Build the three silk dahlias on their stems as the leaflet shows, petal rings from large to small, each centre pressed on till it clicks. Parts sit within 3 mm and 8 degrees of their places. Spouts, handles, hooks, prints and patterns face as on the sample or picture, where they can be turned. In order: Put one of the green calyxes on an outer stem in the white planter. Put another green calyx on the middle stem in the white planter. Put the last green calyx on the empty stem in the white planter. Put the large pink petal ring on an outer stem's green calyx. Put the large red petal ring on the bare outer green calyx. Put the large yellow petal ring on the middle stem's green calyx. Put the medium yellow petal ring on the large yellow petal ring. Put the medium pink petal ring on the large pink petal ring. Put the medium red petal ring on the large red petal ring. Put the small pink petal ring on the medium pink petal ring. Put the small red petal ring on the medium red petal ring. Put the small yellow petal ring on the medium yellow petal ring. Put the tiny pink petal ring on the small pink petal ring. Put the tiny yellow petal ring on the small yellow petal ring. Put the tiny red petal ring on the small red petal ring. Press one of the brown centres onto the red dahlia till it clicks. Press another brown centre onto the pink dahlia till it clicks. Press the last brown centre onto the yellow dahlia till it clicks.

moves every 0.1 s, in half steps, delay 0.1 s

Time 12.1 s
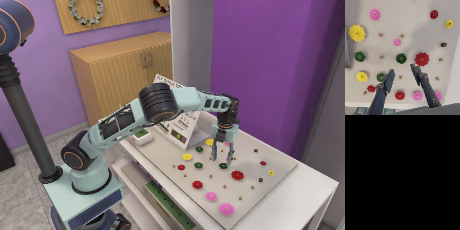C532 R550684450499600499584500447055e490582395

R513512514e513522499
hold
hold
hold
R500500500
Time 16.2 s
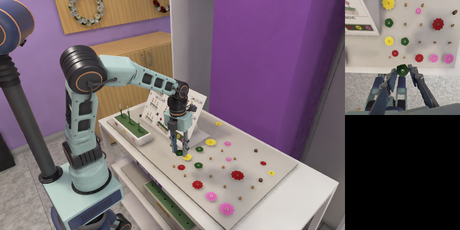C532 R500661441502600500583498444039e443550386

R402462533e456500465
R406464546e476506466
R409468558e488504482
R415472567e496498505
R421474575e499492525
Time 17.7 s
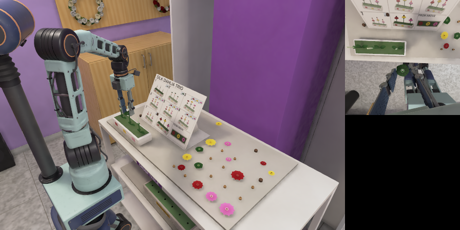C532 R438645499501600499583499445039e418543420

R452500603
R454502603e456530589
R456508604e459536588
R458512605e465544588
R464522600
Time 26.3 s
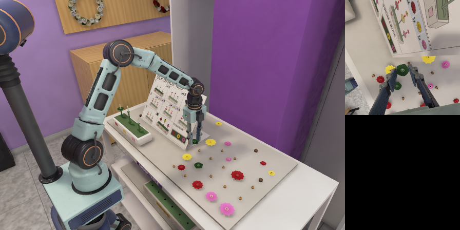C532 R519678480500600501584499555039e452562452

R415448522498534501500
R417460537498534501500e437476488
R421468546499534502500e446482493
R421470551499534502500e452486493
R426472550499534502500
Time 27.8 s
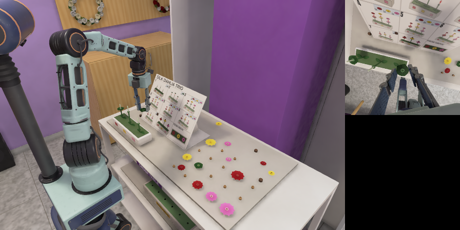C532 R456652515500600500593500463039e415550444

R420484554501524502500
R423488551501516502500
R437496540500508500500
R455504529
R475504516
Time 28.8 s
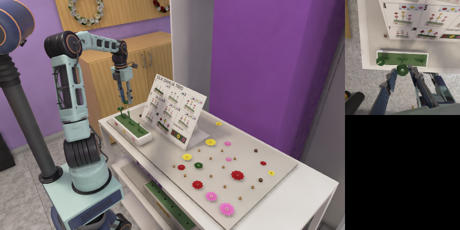C532 R431649531500600500584500446039e407553450

R501528502
R500522500
R501512498502500501500
hold
R500500500
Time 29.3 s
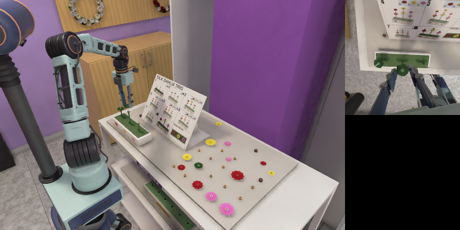C532 R432654531499600500584501446039e407554452

hold
R500504500
R500518500
R500534500e490510514
R500536500
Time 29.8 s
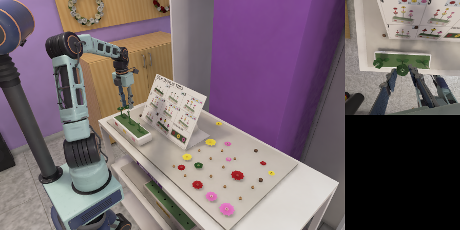C532 R432657531499600500584501446039e406555452

R500526500500500500512
hold
R500504500
hold
R500496500
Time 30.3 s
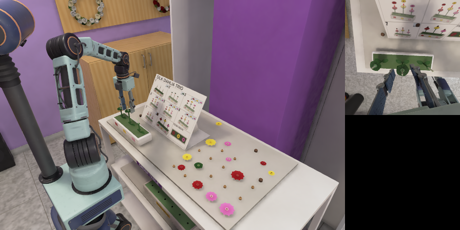C532 R432662531499600500584501446052e405556455

R500480500
R500460500
R500444500
R505438497500500500504
R529444477
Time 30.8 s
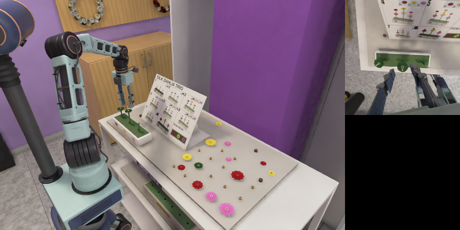C532 R432652531499600500584501446052e406554452

R555454453
R573472440
R576492436
R579510435
R577522434e517490478
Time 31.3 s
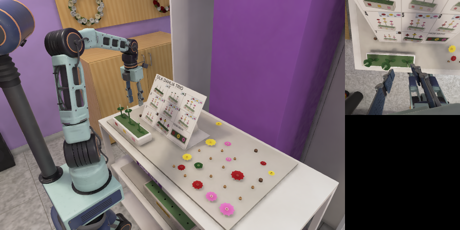C532 R448644517499600501584501446056e413549441

R576532438
R571540439
R571544439
R571546439
R571546441
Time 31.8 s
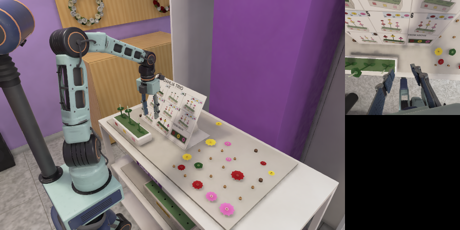C532 R469654500499600501584501446056e418547438

R570546443
R571544441
R573542440
R574540438e530514525
R573538440e534516526
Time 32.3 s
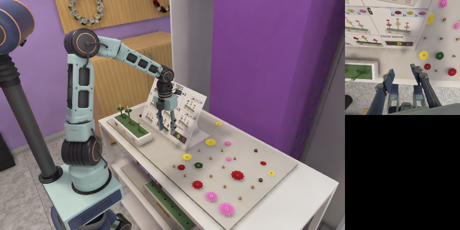C532 R489667483499600501584501446056e426549442

R573538440e543518525
R576540438e551520525
R573542440e556524522
R571544441e559526519
R568546442e561530513
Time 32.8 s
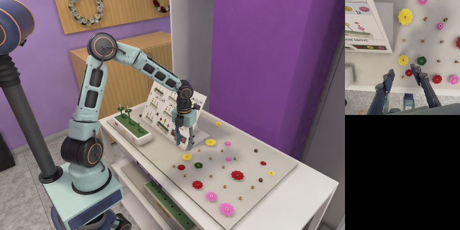C532 R508677468499600501584501446056e439555449

R565544448e560530509
R549538458e550526506
R535530472501500498500e536518504
R516518486
hold
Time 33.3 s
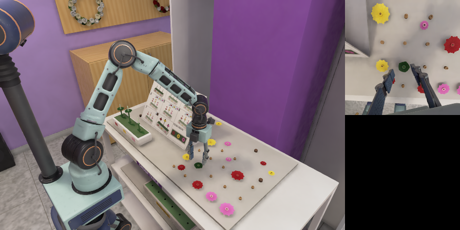C532 R523688455499600501584501446056e455563452

R500500500
hold
R500502500
R500516500
R500530500
R501530498
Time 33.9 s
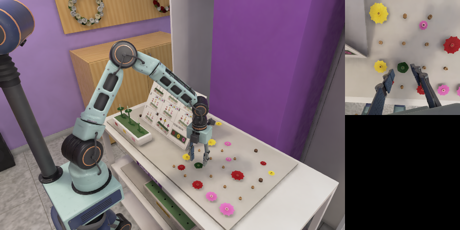C532 R524689455500600501584500446056e456564452

R501520498
hold
hold
R500500500
R500500500498500499481
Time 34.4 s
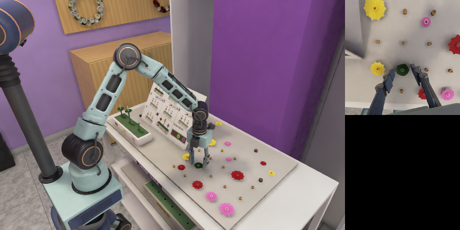C532 R524695455500600500584500446056e458566453

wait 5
R500500500500500500496
hold
hold
hold
hold
R500484500
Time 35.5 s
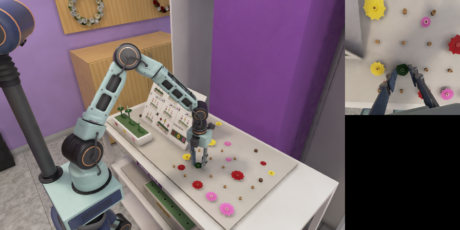C532 R524695455500600500584500446039e458566454

R497468503
R479454515
R458448530
R442446544500500500500
R434450550e430468489
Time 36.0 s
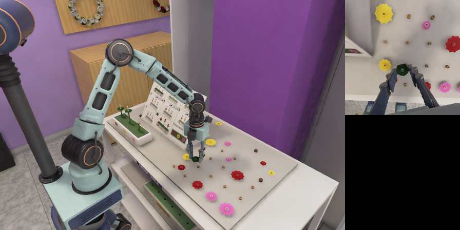C532 R519686458500600500584500446039e450560451

R429454553e431472487
R427454554e437472480
R427456554
R427460554
R426462556
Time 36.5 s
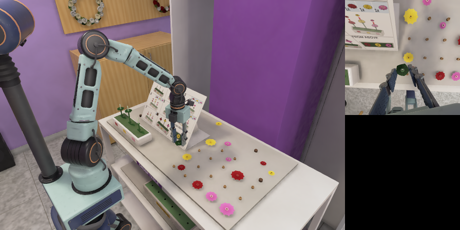C532 R502673471501600500584499446039e432552446

R426462558
R426464556
R426464556
R426466558
R424468557e474496490
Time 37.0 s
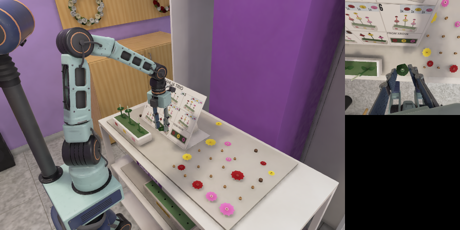C532 R479662488501600500584499446039e422547437

R421474559
R421478559
R424486557
R430492555
R442502544
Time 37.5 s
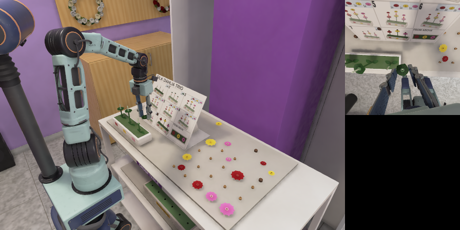C532 R457655504500600500584500446039e415547436

R458508530
R479508515
hold
hold
hold
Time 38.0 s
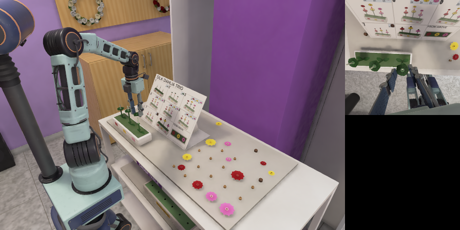C532 R447656511500600500584500446039e413548440

R500512500
R499524502
R499526502
R500522500
hold
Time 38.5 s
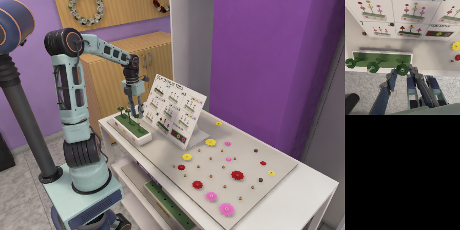C532 R447660512500600500584500446039e412549442

R502504501
hold
hold
R500518500
R500536500
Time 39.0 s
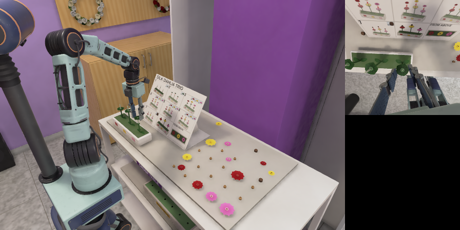C532 R448662512500600500584500446039e412549443

R500536500
R500526500500500500512
hold
R500504500
hold
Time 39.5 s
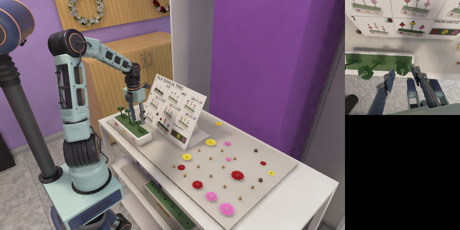C532 R448669512500600500584500446052e412551447

R500496500
R500480500
R500462500e495492480
R500444500
R504442495500500500519
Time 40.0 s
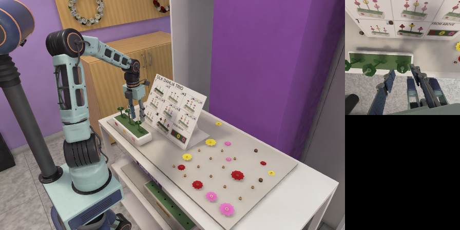C532 R448663512500600500584500446052e412550444

R528458466
R553484436
R565502423
R566512421
R566516419
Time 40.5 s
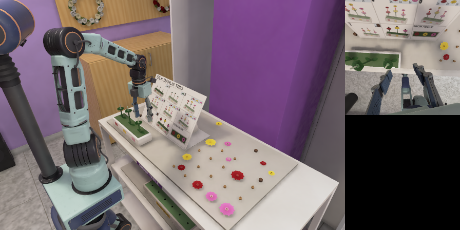C532 R457656500500600501584501446071e417546433

R568516419
R568516421
R565518423
R566520421
R566520419
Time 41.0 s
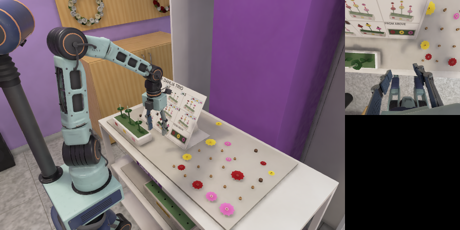C532 R478661476499600501584501446071e422544426

R566520421e512504516
R565520423
R568522421
R568522419
R566524421
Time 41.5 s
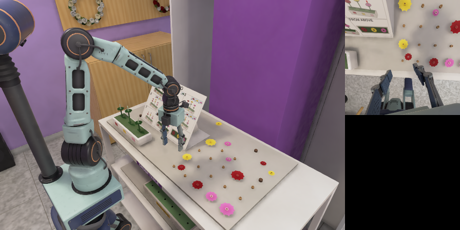C532 R497667454499600501584501446071e427546430

R565524423
R567524423
R565526423
R565524423501500498500e565526518
R568524421
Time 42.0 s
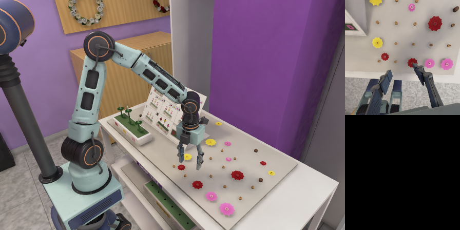C532 R515674432499600501584501446071e442551437

R568524421
R566526421
R563526422
R565526423
R565528425e570544480
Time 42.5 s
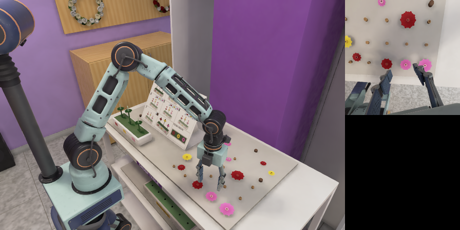C532 R531680413499600501584501446071e463560437

R559530429
R547528445
R532524461
R516514482
hold
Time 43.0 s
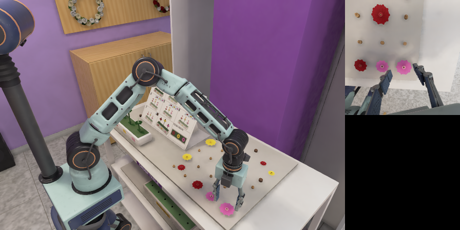C532 R546689395499600501584501446071e480572430

R500498500
hold
R500502500
R501518498
R501534498498498499500
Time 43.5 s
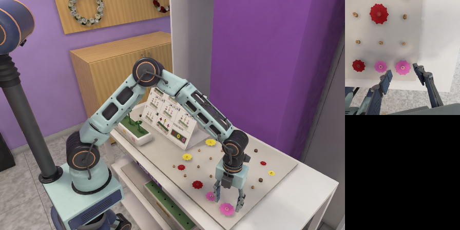C532 R546689395500600501584500446071e480572430

R501532498
R500520500
R500508500
hold
hold
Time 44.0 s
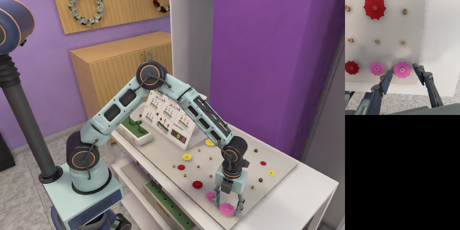C532 R546695395500600500585500447071e483575430

R500500500500500500481
hold
hold
hold
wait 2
R500500500500500500496
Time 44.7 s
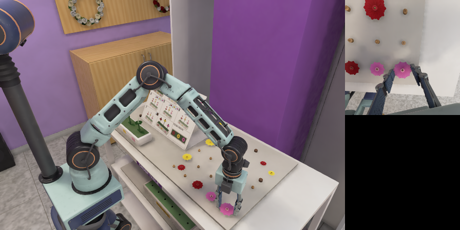C532 R546695395500600500585500447054e483575430

hold
hold
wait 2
R500484500
R496468505
R478458525e466472517
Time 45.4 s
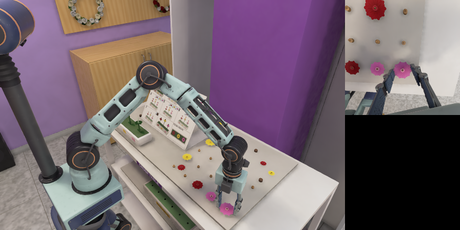C532 R546694395500600500585500447054e482574430

R457458548e448462529
R444458567e434454534
R437462576e429454530
R435468577e426458525
R435470577
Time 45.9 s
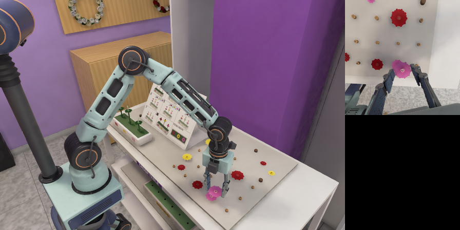C532 R535682409501600500585499447054e467563436

R434470579
R434472579
R434474579
R432474581e428474496
R432474581
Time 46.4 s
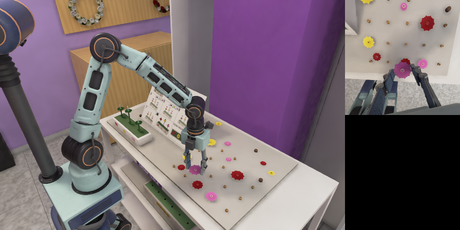C532 R516674430501600500584499447054e445552438

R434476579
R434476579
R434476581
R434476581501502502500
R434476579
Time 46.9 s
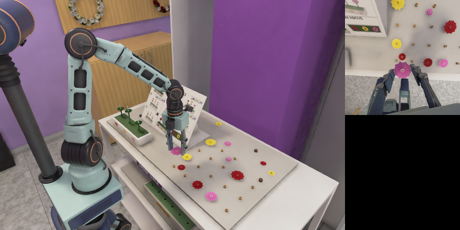C532 R499668451501600500585499447054e428546431

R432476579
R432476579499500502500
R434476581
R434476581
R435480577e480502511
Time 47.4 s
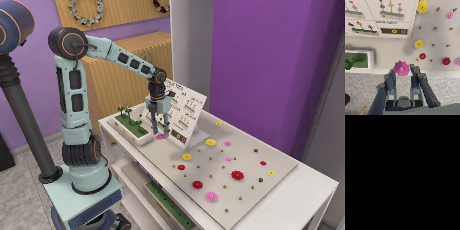C532 R479661475500600499584499446051e422544426

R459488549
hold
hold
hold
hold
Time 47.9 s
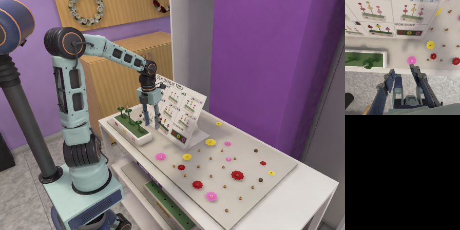C532 R470658486500600499584500446050e419545428

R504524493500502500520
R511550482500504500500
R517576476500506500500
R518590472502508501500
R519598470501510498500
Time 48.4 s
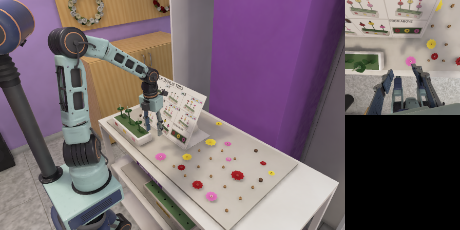C532 R471665483500600500583500444062e420546434

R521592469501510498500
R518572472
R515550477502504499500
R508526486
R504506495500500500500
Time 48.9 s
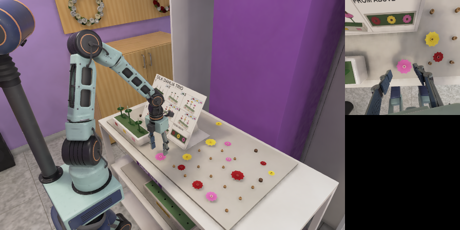C532 R477690474500600500578500438070e426552448

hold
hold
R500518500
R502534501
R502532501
